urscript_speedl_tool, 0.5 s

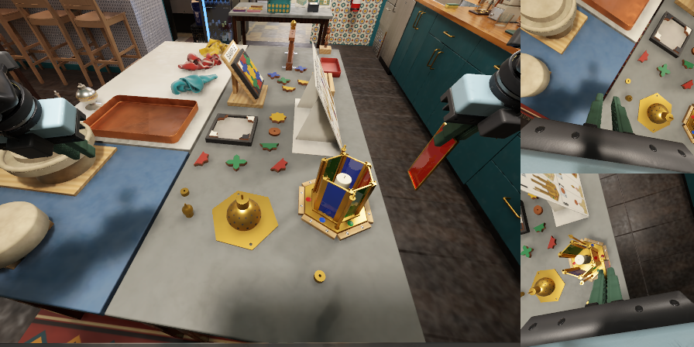R 330 241 307, 6 93 36, 99 1 -17, 3. L -335 269 306, -7 90 42, 98 -1 20, 16. Base. Head 0 47. Camera 555, 0 73 68, 100 0 0

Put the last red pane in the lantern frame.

speedl(in_tool([0.000, 0.000, 0.000, 0.00, 0.00, 0.00]), a=5) # right
rq_move(254) # right
speedl(in_tool([0.000, 0.000, 0.000, 0.00, 0.00, 0.00]), a=5) # left
rq_move(217) # left
set_base([0.015, 0.018, -0.032])
set_head([0.00, 0.00])
